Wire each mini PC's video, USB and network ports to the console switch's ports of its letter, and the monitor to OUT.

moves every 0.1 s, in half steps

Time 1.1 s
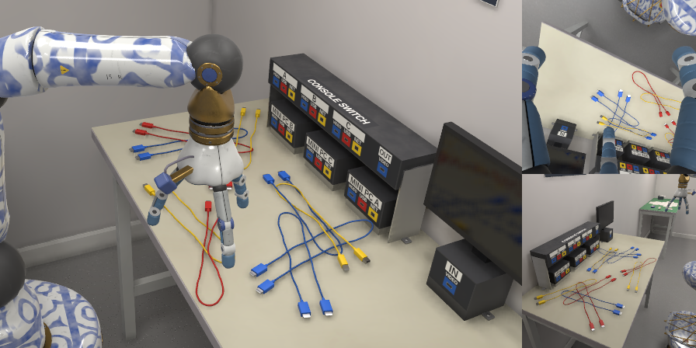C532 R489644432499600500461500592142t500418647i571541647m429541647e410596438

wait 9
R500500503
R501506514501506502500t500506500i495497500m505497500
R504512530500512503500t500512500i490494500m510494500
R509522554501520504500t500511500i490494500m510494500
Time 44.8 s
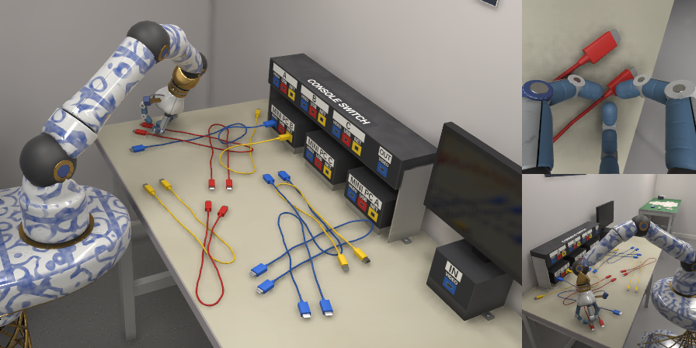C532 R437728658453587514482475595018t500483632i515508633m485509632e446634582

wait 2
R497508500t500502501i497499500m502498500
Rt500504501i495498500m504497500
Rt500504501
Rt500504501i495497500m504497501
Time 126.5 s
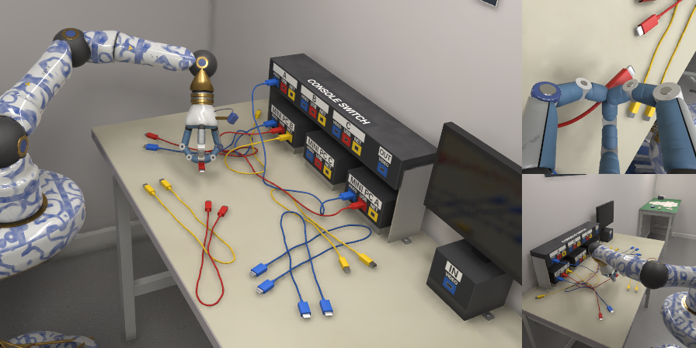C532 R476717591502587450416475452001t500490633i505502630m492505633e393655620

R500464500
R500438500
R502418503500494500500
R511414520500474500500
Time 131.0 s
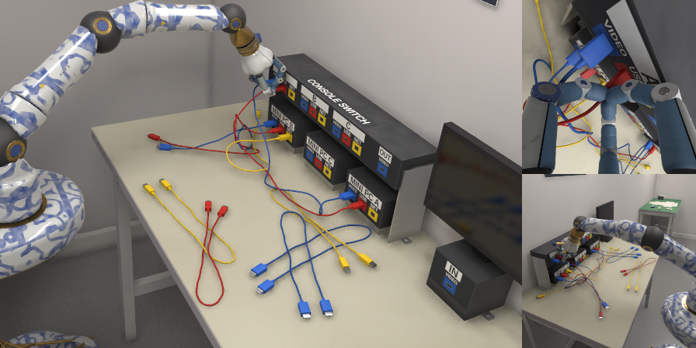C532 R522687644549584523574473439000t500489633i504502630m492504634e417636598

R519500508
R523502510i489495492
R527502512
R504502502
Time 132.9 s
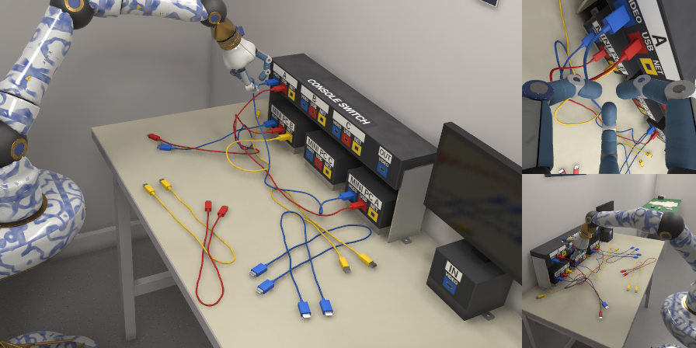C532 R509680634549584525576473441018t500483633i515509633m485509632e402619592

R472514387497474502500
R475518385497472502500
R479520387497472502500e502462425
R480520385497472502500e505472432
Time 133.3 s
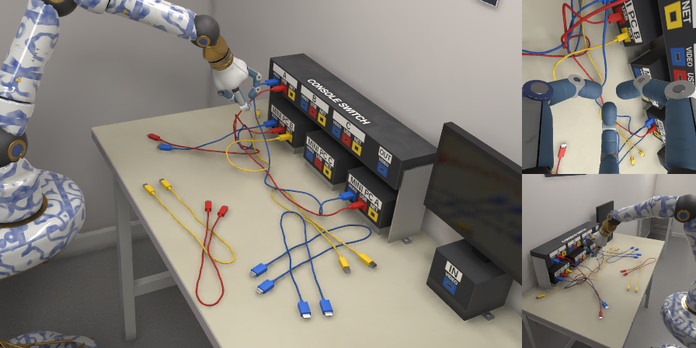C532 R503683610543584533586473457018t500483633i515509633m485509632e400607574

R480520385497472502500e509480437
R481520382498472504500e512486442
R480520385497472502500e514492450
R480522385497470502500e518496458
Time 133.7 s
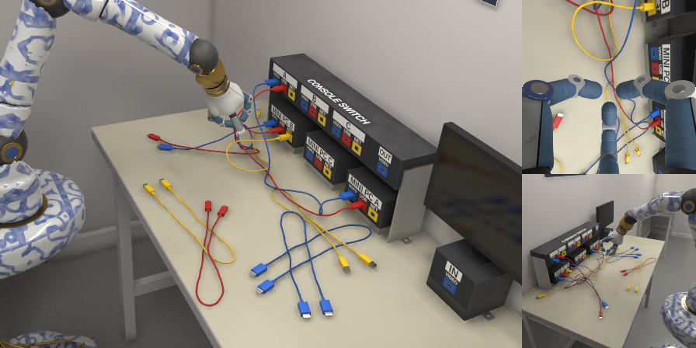C532 R499688586534585540593473476018t500483633i515509633m485509632e402604561

R480520385497470502500e524500463
R479520384497470502500e530504466
R479522387497472502500e532510470
R480522388498472501500e539514472
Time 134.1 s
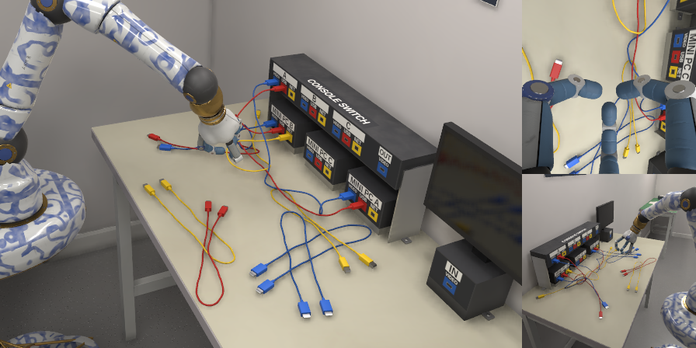C532 R494692562524586546597474497018t500483633i515509633m485509632e407604554

R484526393498472501500
R484534400496474501500
R489552432496482501500
R494564464498488501500
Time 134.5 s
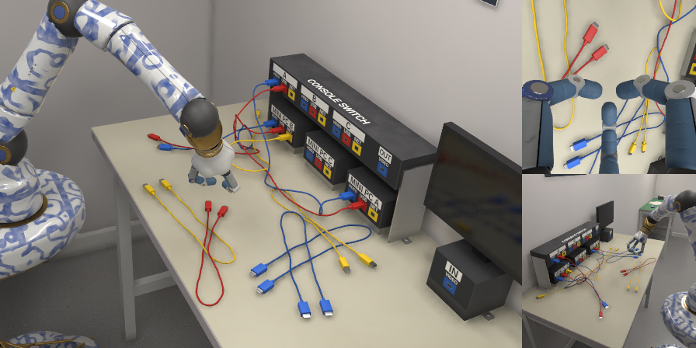C532 R490700542516586548596474514018t500483633i515509633m485509632e417609548

R500560490
R501548502
R501528504
hold
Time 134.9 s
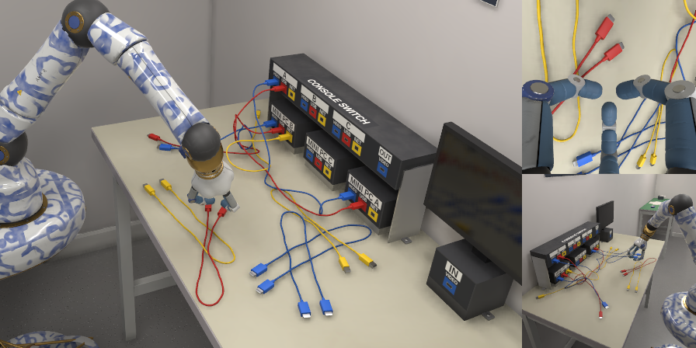C532 R490710541514586549595475517018t500483633i515509633m485509632e423612547

hold
hold
R498502507497508502500t500497500i502501500m498501500
R498506514495518507500t500492500i507504500m493504500
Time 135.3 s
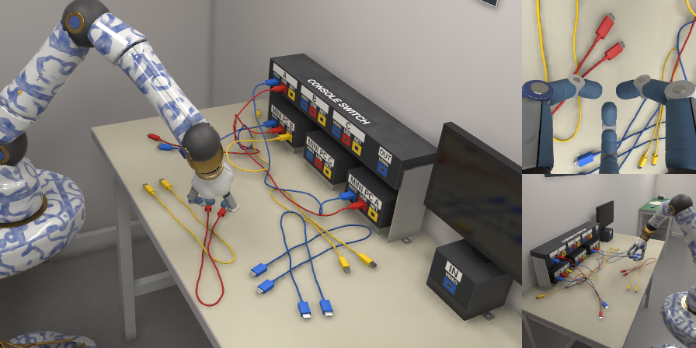C532 R490710542515587547596475515019t500482633i515509633m485509633e422612548

R499508521493524508500t500486501i512506500m489506500
R499508521493528511500t500486503i513507503m487507503
R499508524493530513500i510505503
R499510524494530512500
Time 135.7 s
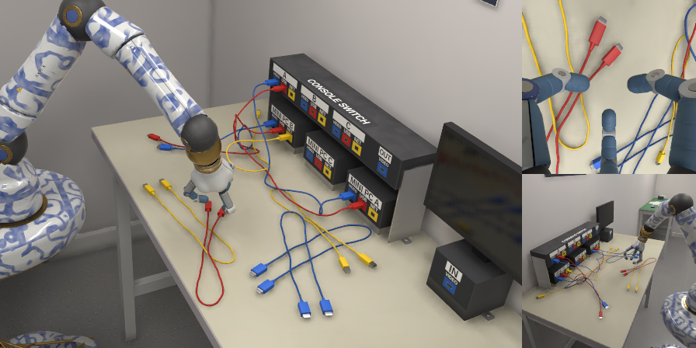C532 R490712546516590540599484497048t500467636i528516635m472516635e420611553

R499512524494530512500
R497510522494530512500
R497510522496528514500
R499510524497528512500e500508533
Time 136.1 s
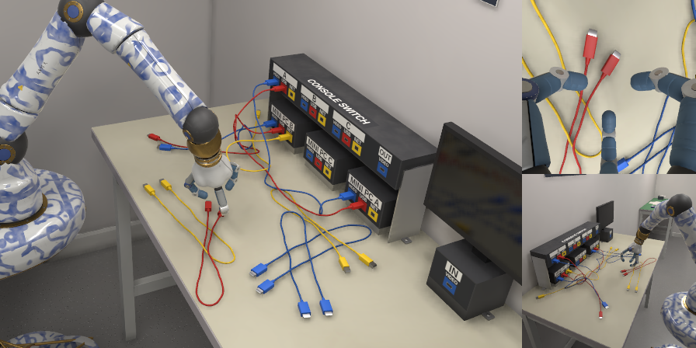C532 R489715551515593533597492476052t500466636i530517636m470517635e418611558

R500512523497530512500
R499512524498530514500
R499510521501528514500
R499510521501528514500
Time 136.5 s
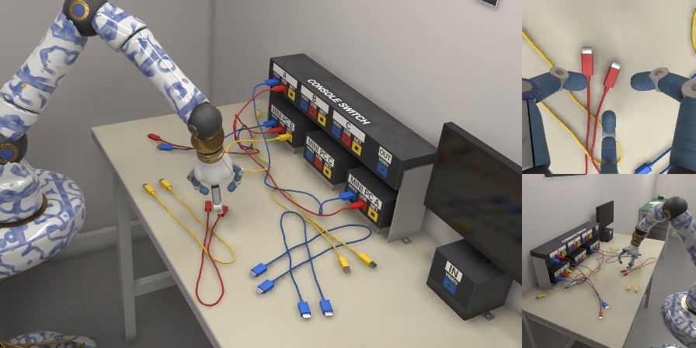C532 R489717555513595529590502456052t500466636i530517636m470517635e419613564

R500512523500530513500
R500512523502528512500
R499514518503524510500
R497518512502518509500
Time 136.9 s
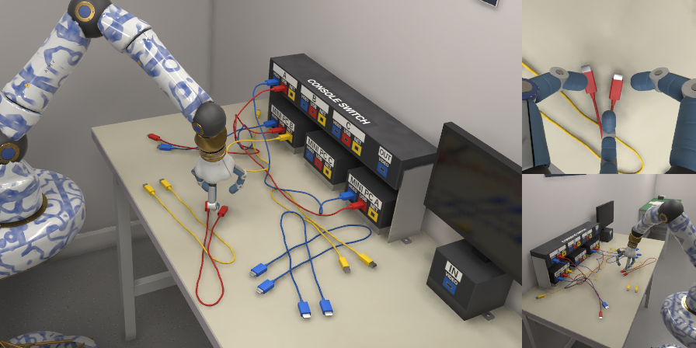C532 R489720560510596528578510439052t500466636i530517636m470517635e420616568

R499522508501510504500
R500526503
R496524498
R491518495
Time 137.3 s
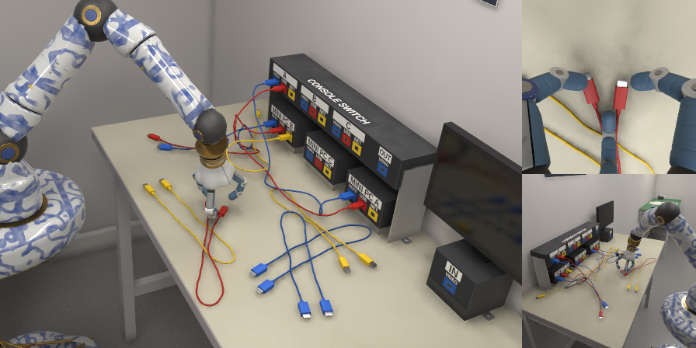C532 R489725561509596528575512435052t500466636i530517636m470517635e422618570

R481510495
R473504496
R469500496
R468498495t500502497i498499497m502499497
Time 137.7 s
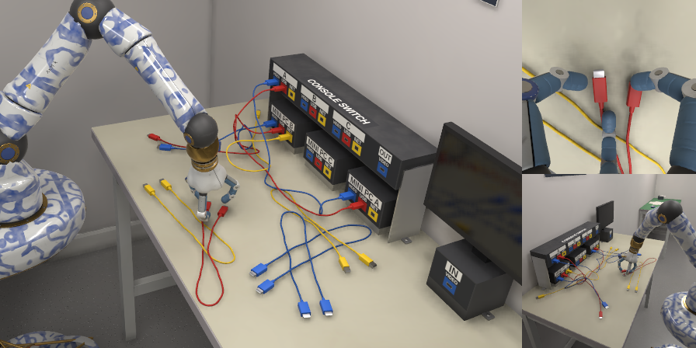C532 R484726560509596528575512435052t500466636i530517636m470517635e420616569

R473492496t500509496i493496497m507496497
R482486496t500512497i490494497m510494498
R498472497500496500500t500509499i491495499m509494499
R511464494499490498500i491495500m509495500e488492497
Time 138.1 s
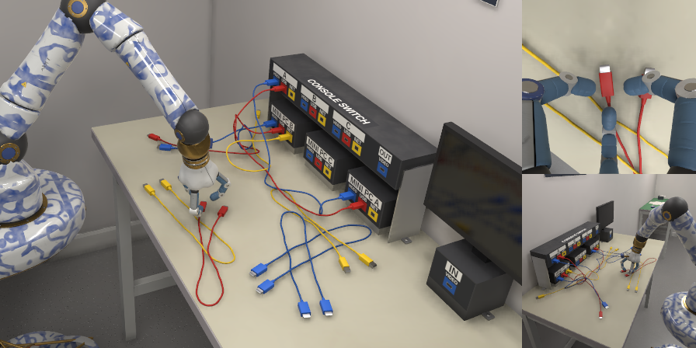C532 R480723559509596528576511436032t500477633i521512633m479512633e416612567

R514466486498478491500t500504500i496498500m505497500e491492492
R513476477498466484500t500505500i496498500m504498500
R512482470498460481500t500503500
R514482469499458480500t500498500
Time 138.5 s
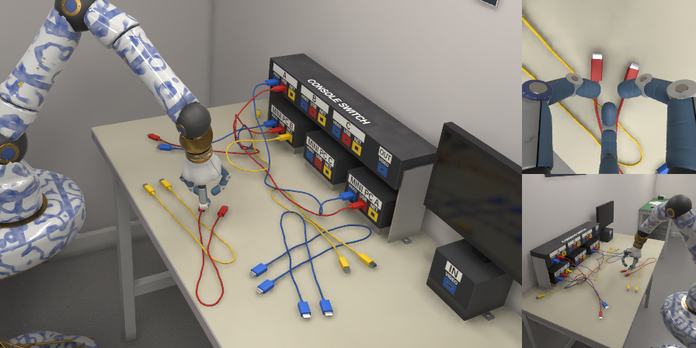C532 R483718555512595529589502454021t500481633i516509633m484509633e415610563

R514480469502458480500t500500499i496498498m504498498
R514480469502456480500t500502500i499499500m501500500
R514482469505458481500t500502499i498499499m502499499
R514482469506458482500t500502499i498499499m501499499
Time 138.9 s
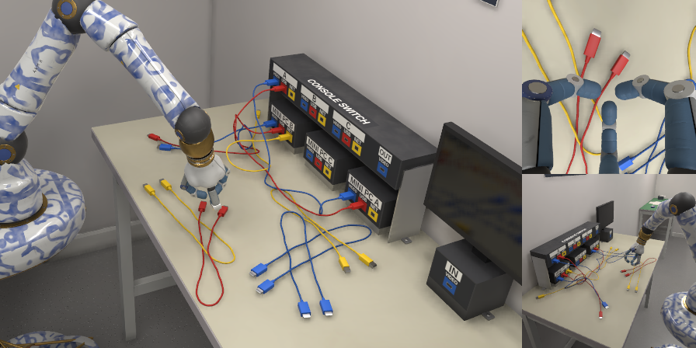C532 R486713548516592535598489484017t500482632i514508632m487508632e416609556

R514482469508458481500t500501500i501501500m499501500
R512482470509458483500m498501501
R510486474507466487500t500500501i502501501
R508490481505476491500
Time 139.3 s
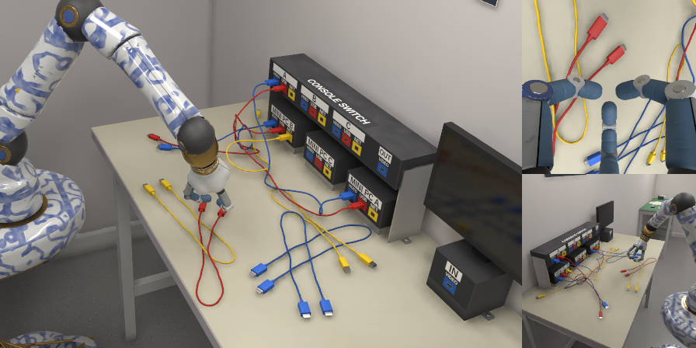C532 R488710542515588545597477511018t500483632i515509632m486509632e420610549

R505494491503486495500
hold
R500500500
hold
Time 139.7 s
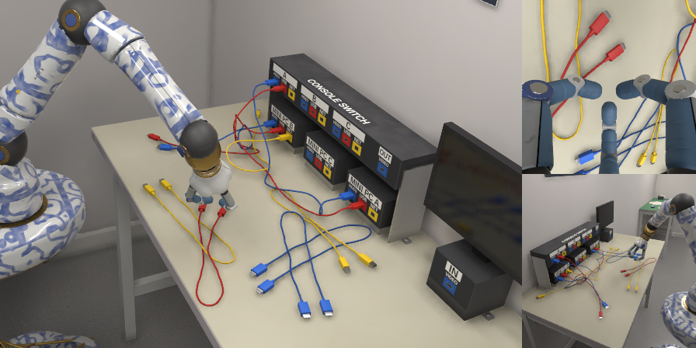C532 R489709541515587547595475517018t500483633i515509632m485509632e421611547

hold
hold
R502516512
R503534523501500502500e517514515
R505554535e525522519
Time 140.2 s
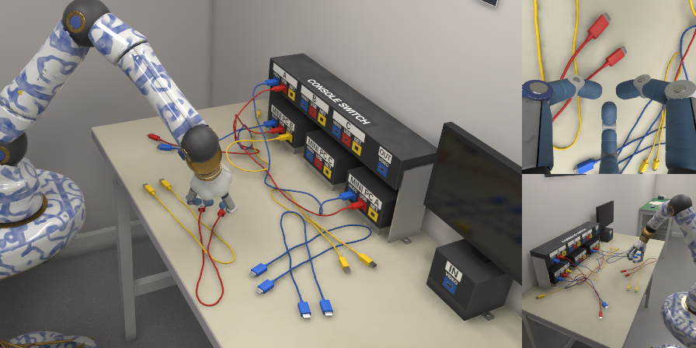C532 R490714544514587548595475517018t500483633i515509632m485509633e423612548

R505566542e528524519
R504558537
R502544529
R501530517502500499500
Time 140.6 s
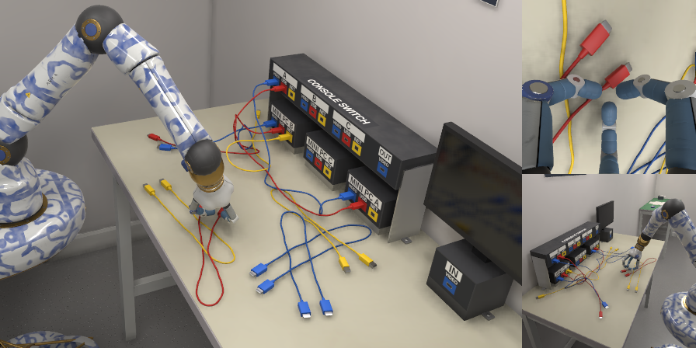C532 R490725552514587548595475517018t500483633i515509632m485509633e428617551

R502522512
R502518509
R502516506
R501510502
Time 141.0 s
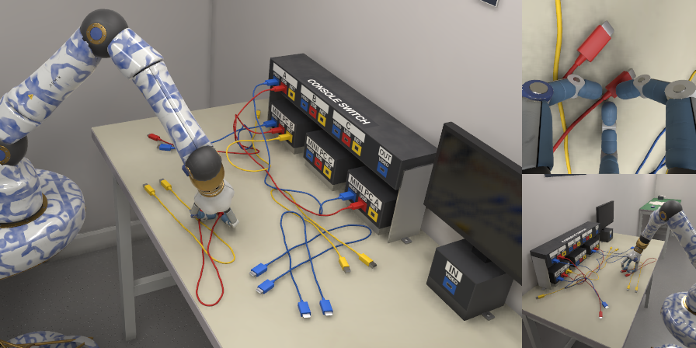C532 R491729553514586548595475516018t500483632i515509632m485509632e430619552

hold
R501504502
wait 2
R501506502
Rt500502501i498499500m502498501
R501508502t500505500i496498500m504497500
hold
